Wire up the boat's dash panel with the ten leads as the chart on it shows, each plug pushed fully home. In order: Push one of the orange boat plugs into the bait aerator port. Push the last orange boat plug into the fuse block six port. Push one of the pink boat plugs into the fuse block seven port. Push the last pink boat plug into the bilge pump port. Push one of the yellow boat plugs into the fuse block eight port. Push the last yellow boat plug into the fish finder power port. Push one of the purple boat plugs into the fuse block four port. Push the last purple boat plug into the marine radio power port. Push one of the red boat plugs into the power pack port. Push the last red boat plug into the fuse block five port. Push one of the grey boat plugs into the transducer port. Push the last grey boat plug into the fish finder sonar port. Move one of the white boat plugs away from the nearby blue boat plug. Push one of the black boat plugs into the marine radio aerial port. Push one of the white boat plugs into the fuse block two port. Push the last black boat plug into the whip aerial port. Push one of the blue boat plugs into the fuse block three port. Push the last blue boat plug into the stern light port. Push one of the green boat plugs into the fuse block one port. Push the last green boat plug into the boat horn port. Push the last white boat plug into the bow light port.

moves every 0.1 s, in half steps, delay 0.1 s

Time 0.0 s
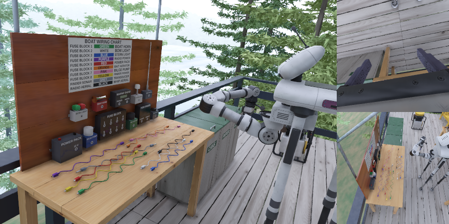C518 R646639653500600501452501412110e570596607

hold
R500494500
R500480500e500482500
R500464500e500464500
R500454500e500454500
R500458500e500456500
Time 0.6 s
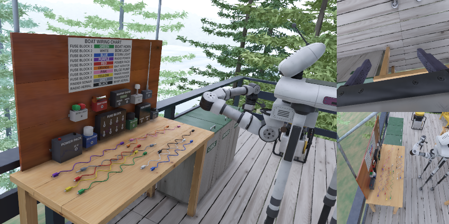C518 R646633653500600501452501412110e570593607

R500470500e500466500
hold
R500498500
hold
hold
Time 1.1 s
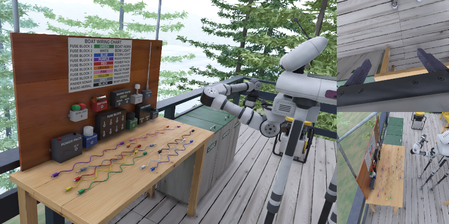C518 R646628653500600501452501412110e570586607

hold
B501501500
B505504500
B514509500
B524516500
B534523500
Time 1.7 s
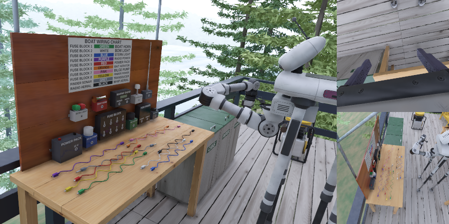C518 R642628652500600501452501412110e567586607

B542529499
B548533499
B552537499
B556539500
B557539500
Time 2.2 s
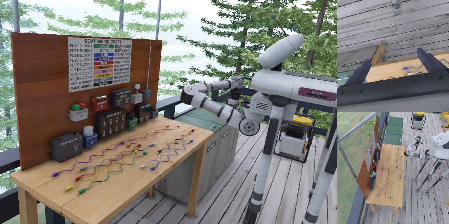C518 R614628650500600501452501412110e541586605

B556538500
B554537499
B550535499
B544531499
B537525500
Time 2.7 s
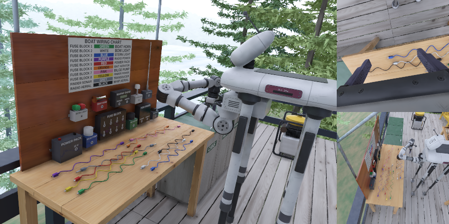C518 R579628646500600501452501413110e506586602

B529519500
B519513500
B509507500
hold
hold
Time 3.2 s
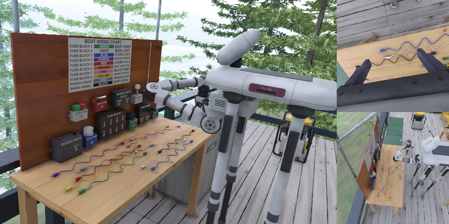C518 R566628645500600501452501413110e490586600

hold
hold
R489508515497490495460
R478514533495480490460
R467522548492472485460
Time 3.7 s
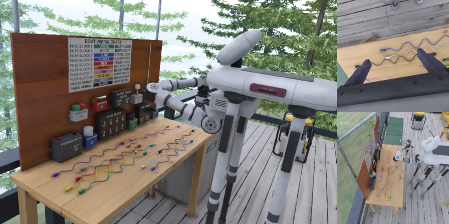C518 R565629647502600500456501410110e490587600

R460524556493470483460
R457526559494468481460
R458526562496468482460
R457526564498468482460
R457526564498470482460
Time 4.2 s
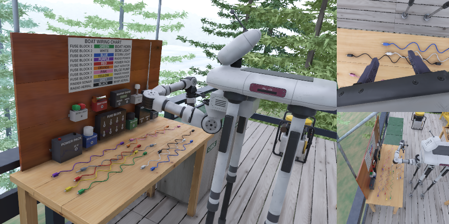C518 R555636662519598497482500402070e487596597

R457524564500468481460
R457526564500468481473
R457524564502468482500
R459526564502468482500
R459524566502468482500
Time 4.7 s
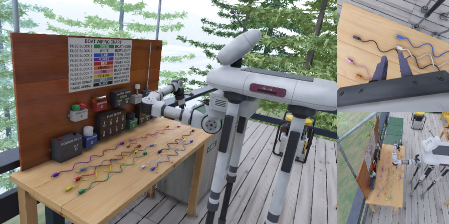C518 R543642678535593504510500401026e485606596

R458524568504468482500
R456524568506468483500
R454524567506468483500
R454524567508470484500
R456524568510468484500
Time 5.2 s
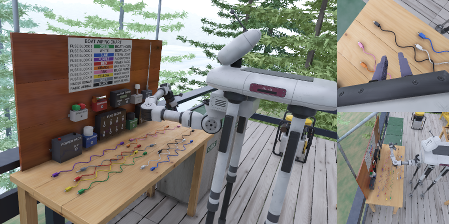C518 R532649696547586519538500407026e486614598

R455524569510468484500
R454524569510468482500
R454524569511468485500
R454522567511468485500
R462518557511472487500
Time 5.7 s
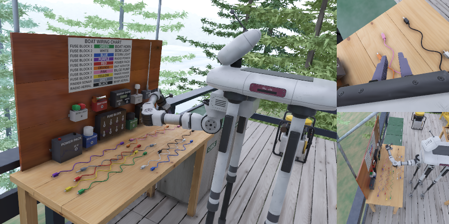C518 R520655713551577540562500422026e488623601

R471512541510476491500
R484506522508486496500
R493502508504494499500
R499500502
hold
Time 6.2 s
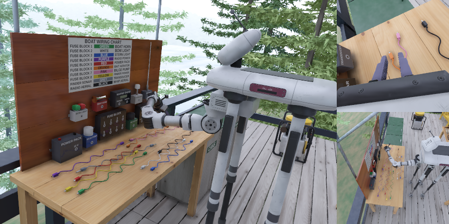C518 R514658721549571551573500431026e489628601

hold
hold
hold
R503500499
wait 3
R497522501498488499500
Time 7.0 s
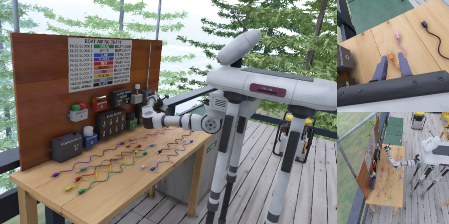C518 R515658721548571551573500431026e489628601

R495544503498476499500
R494556500500472500500
R494554500500472500500
R494550500500472500500
R494544500500474500500
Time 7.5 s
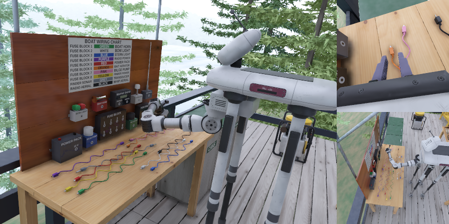C518 R514669721537571560585500447026e488632596

R496526499500484500500
hold
R500500500
hold
R501502504500502500496
R510508520500504500500
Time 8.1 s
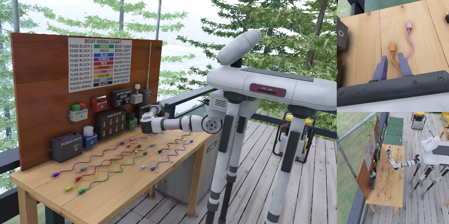C518 R513673721531571563590500456026e488633594

R521516539500506500500
R526526547500508500500
R523534544500508500500
R515540530
R507540517
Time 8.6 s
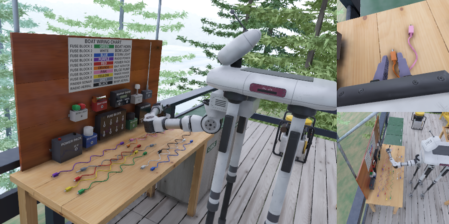C518 R518679729535571561587499451022e492635604

R502526507
R502510501
hold
hold
R500500500499500502478
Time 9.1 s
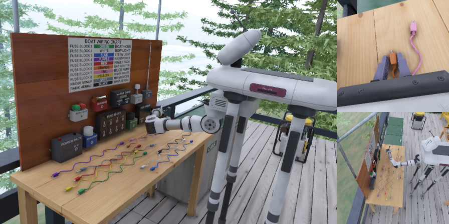C518 R519684732535571561587500450022e494638606

hold
hold
hold
hold
hold
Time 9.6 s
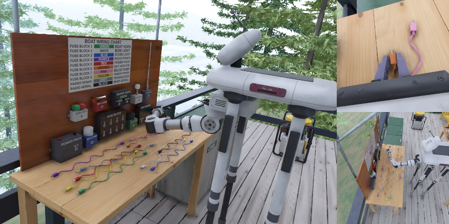C518 R519684732535571561587500450014e494638606

R500498500500498500500
R497484501501488498500
R495466503502478501500
R491450497502470501500e482470483
R486442491500464500500e480464478
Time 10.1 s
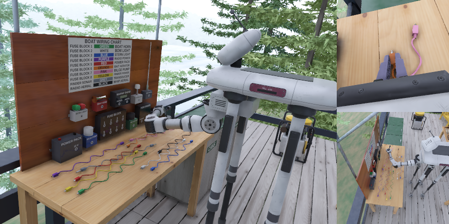C518 R518681732530571564591500457013e492635605

R475448479500462500500
R468456470500462500500
R460466461500462500500
R458474456498462499500
R455482451498462499500
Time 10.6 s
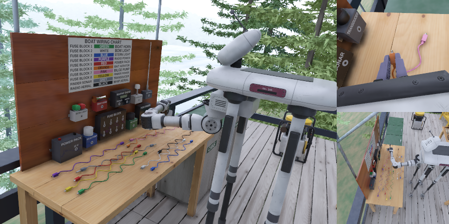C518 R511668726507570571599501489013e487627597

R453486450500462500500
R451490450500462500500
R453494450500462500500
R453498450500462500500
R451502450500462500500
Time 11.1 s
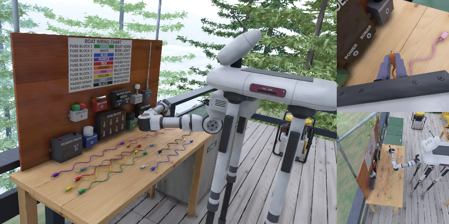C518 R500665713484570569597500523013e484627586

R451504450500462500500
R450506447500462500500
R452508448498462499500
R451512450498462499500
R451514452499462502500
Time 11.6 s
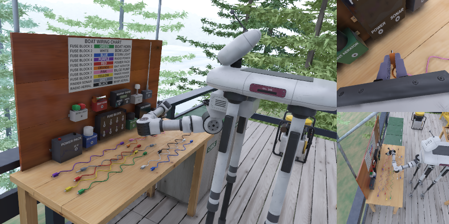C518 R487665699462570560584499554013e484631578

R448516453499462502500
R446518459500462500500
R444522466500462500500
R443524483500466500500
R446524499500472500500
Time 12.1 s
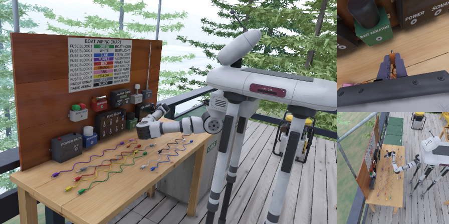C518 R473670688444570544561499579013e484635575

R454520510500484500500
R468514514
R482506509
hold
hold
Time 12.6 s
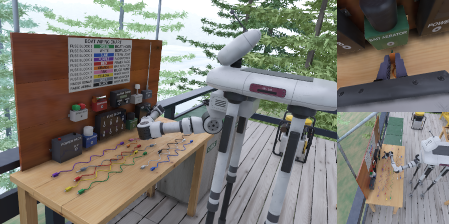C518 R463674689439570536550499587013e485636579

R502500501
hold
hold
R490500505498500499500
R482500511
R479500512
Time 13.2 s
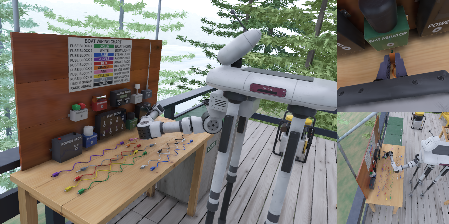C518 R462674690439571536550500587013e485636580

R482500509
R487500508
R491500508
R492502506
R491504508
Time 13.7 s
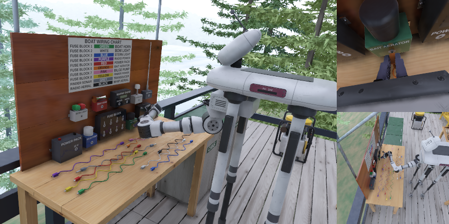C518 R459674692439571535550500587013e485635582

R492504506
hold
hold
R489504509
R481504513
R478506514
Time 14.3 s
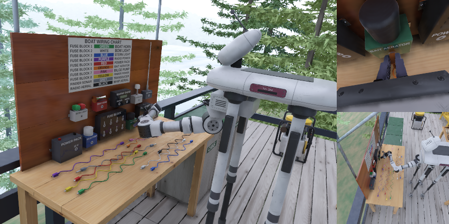C518 R457674693439571535550500587013e485635582

R476506515
hold
R476508515
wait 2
R482506511
R489506507
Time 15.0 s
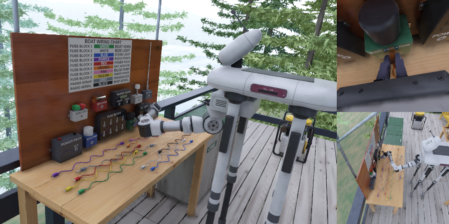C518 R457674693440573534550501587013e485634583

R494504504
R500502500
R502502501
hold
hold
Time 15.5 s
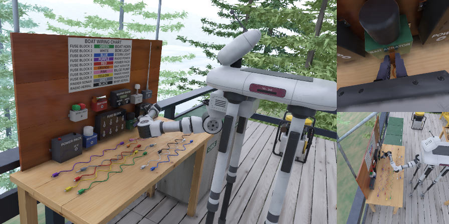C518 R457674693439571535550500586013e485635582

hold
R507502498
R510502495
R513502494
R515502492
R518502491
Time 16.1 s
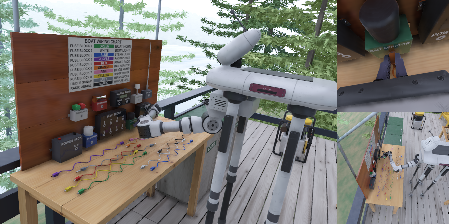C518 R458674692438570536550500587013e485636582

R521502488
R521502488
R514500490
R508498494
hold
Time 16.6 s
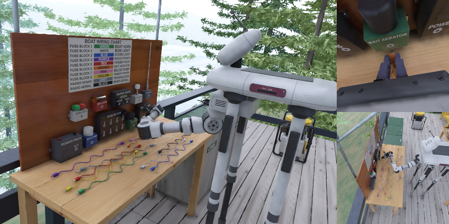C518 R462675690439571536550500586013e485636580

hold
R500500500
hold
R492500504
R487500508
R484500511
R484500509
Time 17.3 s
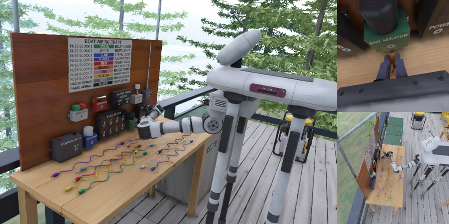C518 R461674690439571536550500586013e485636580

R487500506
R490500505
R492502506
R489502507
hold
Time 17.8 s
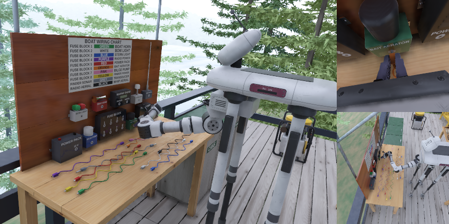C518 R459674692439571535550500587013e486636582

hold
hold
R489504509
R482504511
R478506514
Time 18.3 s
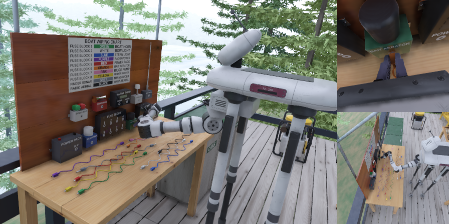C518 R457674693439571535550500587013e486635582

R477506513
R476506515
hold
hold
R482506511
R489504507
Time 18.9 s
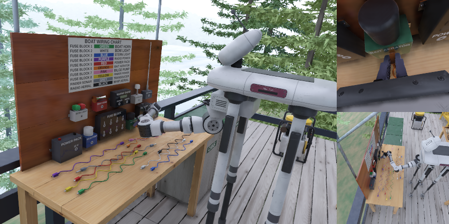C518 R457674693440573534550501587013e486635583

R495504503
R500502500
R502502501
R502502501501500503500
hold
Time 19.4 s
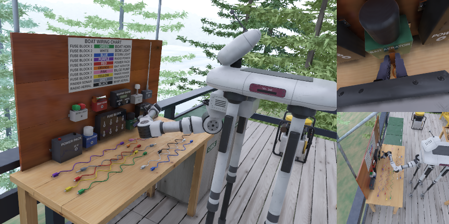C518 R457674693439571536550500586013e485636582

hold
R505500497
R510500495
R513500494
R515500492
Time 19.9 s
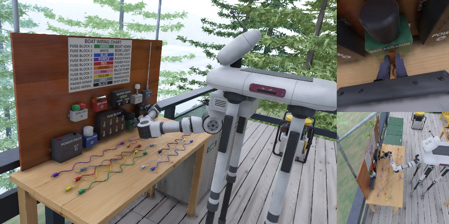C518 R458674692438570536550500586013e486636582

R518500491
R521500488
R521500488e499498491
R514500490e498494493
R508500494
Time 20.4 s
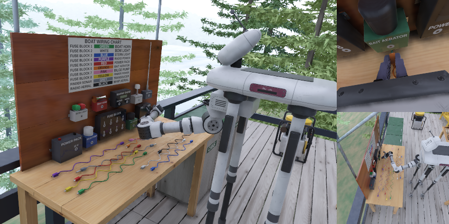C518 R462674690439570536550500586013e486636580

hold
hold
hold
R492500504
R485500508
R482500509
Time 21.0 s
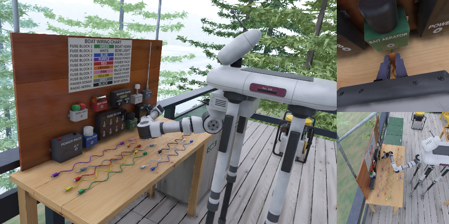C518 R462675690439570536550500586013e485636580

R484500509501500498500
R487500508
R487500508
R487502508
R487504508
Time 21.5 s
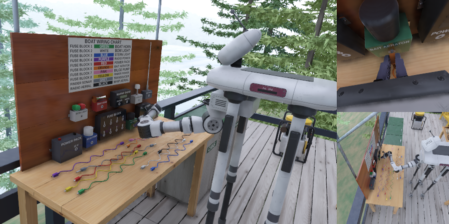C518 R458674692439571536550500586013e485635581

R484504509
R482504511
R481506513
R477506513
hold
